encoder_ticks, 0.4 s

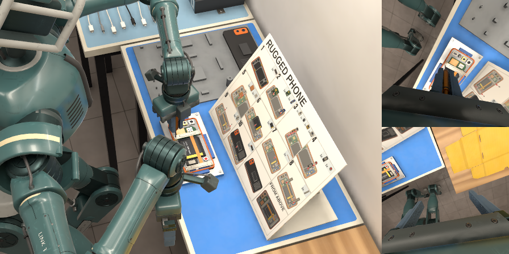R joints 103 81 -72 128 -68 112 -128, 300 -328 253, 0 0 -100, 0 -100 0, 110. L joints 86 22 -92 111 85 -88 -155, 368 28 80, 0 0 -100, 90 43 0, 12. Torso joints 345. Base. Camera 233 -949 1360, 11 60 -79, 99 -14 2
3216,2968,1229,3503,1269,3326,588,110,3029,2297,1001,3312,3020,1043,285,12,345,0,0,2048

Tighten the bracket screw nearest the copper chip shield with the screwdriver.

3216,2968,1229,3503,1269,3325,587,110,3031,2298,1004,3313,3022,1041,281,0,345,0,0,2048
